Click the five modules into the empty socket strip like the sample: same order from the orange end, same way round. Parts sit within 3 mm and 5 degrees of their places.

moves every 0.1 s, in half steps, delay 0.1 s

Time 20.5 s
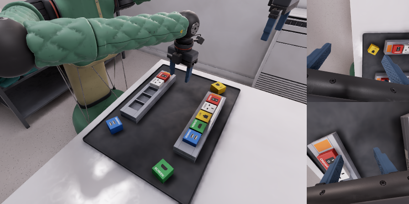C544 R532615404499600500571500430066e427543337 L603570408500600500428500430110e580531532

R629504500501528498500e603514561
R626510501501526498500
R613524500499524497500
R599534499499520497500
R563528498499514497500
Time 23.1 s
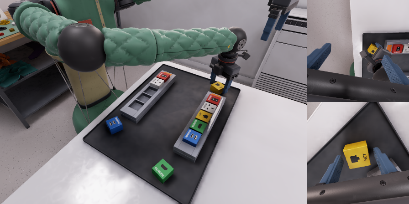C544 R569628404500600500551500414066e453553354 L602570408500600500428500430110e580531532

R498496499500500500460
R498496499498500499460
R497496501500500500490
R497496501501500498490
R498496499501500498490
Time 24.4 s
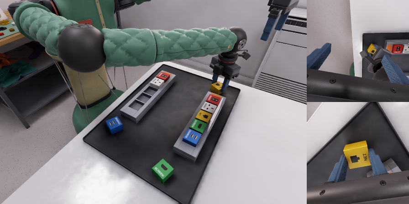C544 R569628404500600500551500414044e453553354 L602570408500600500428500430110e580531532

R467434496500532500500
R445420494500554500500
R426424491500572500500e454452474
R417444488500582500500e444458468
R414466489502588501500e444470468
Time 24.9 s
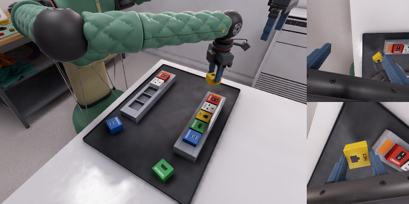C544 R556611402501600500509500400044e440538347 L602570408500600500428500430110e580531532

R413488488502590501500e443476470
R417494488501586503500e446478473
R416496490501586503500e445480475
R414496489500588500500e443478476
R412498490500590500500e440478477
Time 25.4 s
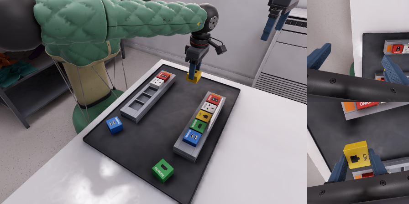C544 R536609399500600500441500419044e426530341 L602570408500600500428500430110e580531532

R414496489500588500500e441478480
R414496489500590500500e441480482
R414498489502590501500e440480484
R414500489502588501500e439480485
R415504487499586502500e442480489
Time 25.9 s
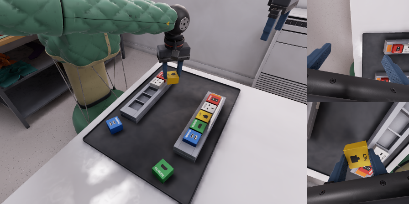C544 R512609396500600500400500496044e404520335 L602570408500600500428500430110e580531532

R423512490499578502500e449490489
R434520492500566500500e459500489
R457520494500546500500e478506491
R478510496500524500500e495506496
R492504499
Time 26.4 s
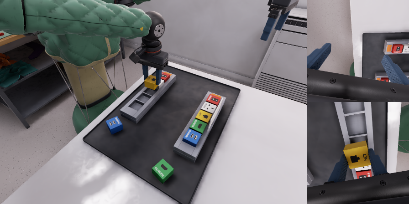C544 R496613394500600500414500551044e393517333 L602570408500600500428500430110e580531532

R496498500500502500500
hold
hold
R497506501
R497514501
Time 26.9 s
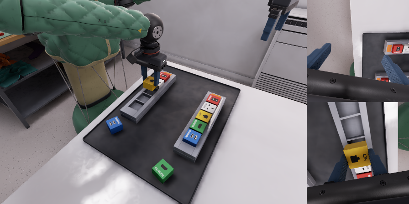C544 R495614394500600500415500553044e393517333 L602570408500600500428500430110e580531532

R497518501
R498516499
R497516501
R497514501
R497512501
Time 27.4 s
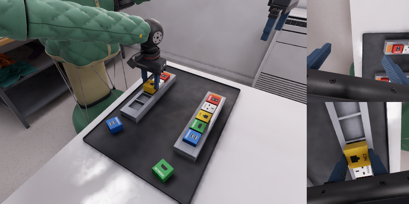C544 R495619394500600500415500553044e395520332 L602570408500600500428500430110e580531532

R498510499
hold
hold
R497508501
R497518501
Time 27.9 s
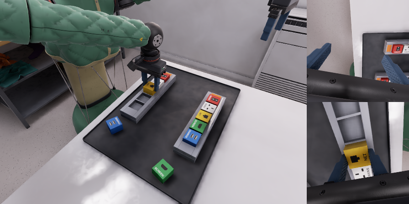C544 R495620394500600500415500553044e395521332 L602570408500600500428500430110e580531532

R497524501
R497530501e516518497
R497532501
R497536501
R497536501
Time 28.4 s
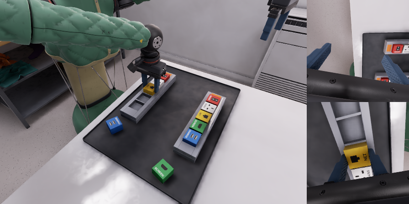C544 R495622394500600499415501553044e396521332 L602570408500600500428500430110e580531531

R497534501
R497520501
R497508501
R497500501
R497494501
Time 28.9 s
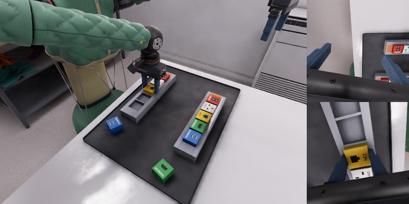C544 R495623394500600499415500553044e396522332 L602571408500600500428500430110e580531531

hold
hold
hold
hold
R497494501502502501522
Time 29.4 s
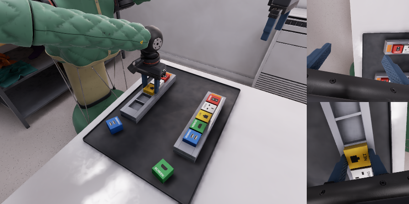C544 R495623394500600499415500553044e396522332 L602570408500600500428500430110e580531532

R497496501
hold
R497498501500500500500
hold
hold
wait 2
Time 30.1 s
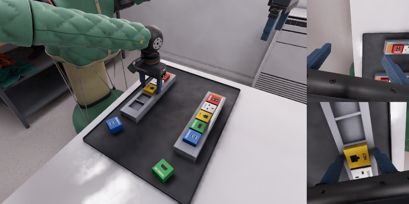C544 R495623394500600500415500553066e396522332 L602570408500600500428500430110e580531532

R498492499
R498482499
R498468493500498500500
R500458483500492500500
R503464454501480498500e477504493
R507480426500466500500
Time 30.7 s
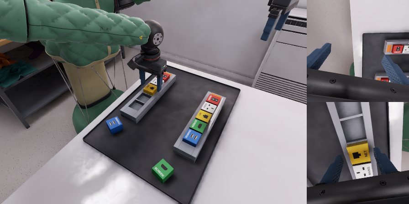C544 R496616391500600499413500549066e391520331 L602570408500600500428500430110e580531532

R509492403500456500500
R512498389500450500500
R512498385500448500500e475538482
R511496382500446500500e480536484
R511496387500448500500e486536486
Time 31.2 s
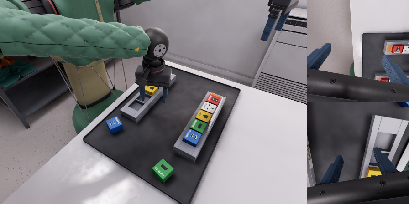C544 R499615364500600500400500509066e382528326 L602570408500600500428500430110e580531532

R512498383500448500500e492538486
R512498383498448499500e500536489
R513498381498446499500e504534491
R512504383500446500500e512538492
R514512385500446500500e520540493
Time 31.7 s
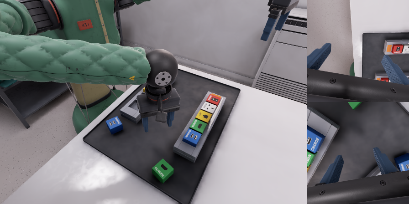C544 R503615333499600501408500462066e379536324 L602570408500600500428500430110e580531532

R512524395498452499500e526542493
R509532416499460497500e528540494
R506526445499474497500
R502516471498486499500
R501504492498494499500
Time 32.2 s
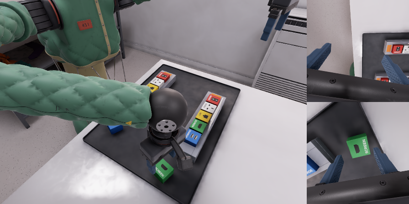C544 R505622311500600501426501433066e381542322 L602570408500600500428500430110e580531532

R498500499
hold
hold
hold
hold
R499506502
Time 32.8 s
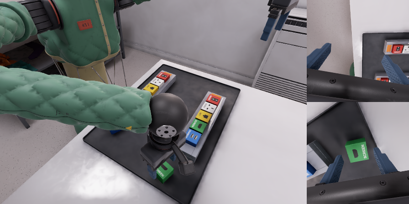C544 R506623309500600500427500431066e381543322 L602570408500600500428500430110e580531532

R499514502
R497520501
R498520499
R498514499
R499506502
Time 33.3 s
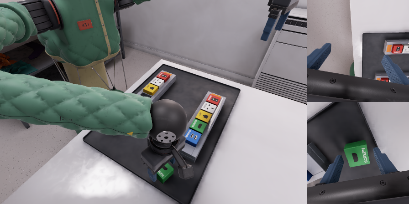C544 R506628309500600500427500431066e381545322 L602570408500600500428500430110e580531532

R499500502
hold
R497498501
hold
R497498501499500502460
R497498501499500502460
R500496500500500500460
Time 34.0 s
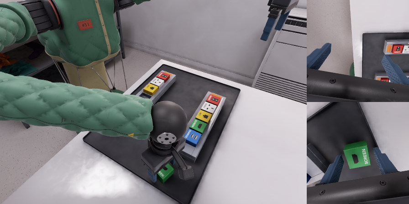C544 R506628310499600500427499431045e382546322 L602570408500600500428500430110e580531532

R498496499501500498460
R497496501500500500490
R497498501500500500490
R499496502500500500490
hold
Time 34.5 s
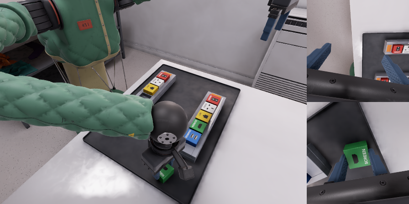C544 R506628310499600500427500431044e382546322 L602570408500600500428500430110e580531532

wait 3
R497490507498504499500
R493480519498510499500
R486458548500524500500e500478504
R481438578500538500500e495466507
R475434604500550500500e488458508
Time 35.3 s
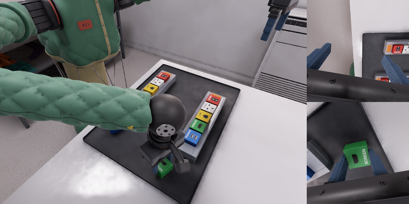C544 R504623316500600500419500441044e379540323 L602570408500600500428500430110e580531532

R473446616502558501500e495464509
R472468620502562501500e499470508
R471488622502564501500e503474508
R469498621502562501500e510476508
R469496625502564501500
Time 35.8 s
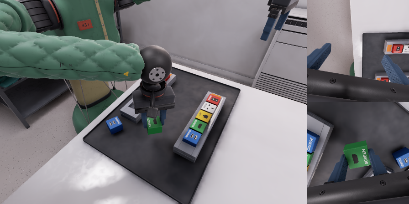C544 R497614347500600500400500491044e376529325 L602570408500600500428500430110e580531532

R471496622500562500500
R472498620500560500500e528476511
R472500607502556501500e530476511
R476498591503548499500e526482510
R484498560503532499500e521494506
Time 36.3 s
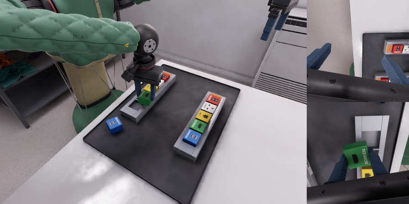C544 R490614377500600500410500544044e380521329 L602570408500600500428500430110e580531532

R492498531500516500500e518498503
R496496509500506500500
hold
hold
hold
